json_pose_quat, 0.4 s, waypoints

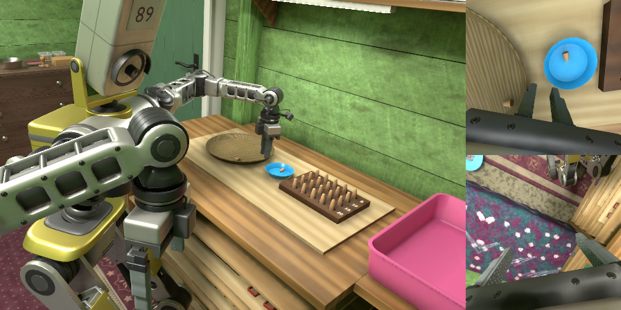R 318 -347 254, 0 0 -100, 0 100 0, 110. L 360 470 82, -2 -2 -100, 49 -87 1, 25. Base. Camera 487 -716 636, -18 88 -43, 97 23 6
{"right": {"position": [0.318, -0.347, 0.254], "rotation": [0.000, 0.000, -1.000, 0.000], "gripper": 0.110}, "left": {"position": [0.360, 0.470, 0.082], "rotation": [0.005, 0.967, 0.253, -0.009], "gripper": 0.025}, "base": [0.000, 0.000, 0.000]}

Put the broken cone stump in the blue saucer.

{"left": {"position": [0.306, 0.482, 0.083], "rotation": [-0.004, 0.996, -0.090, -0.012]}}
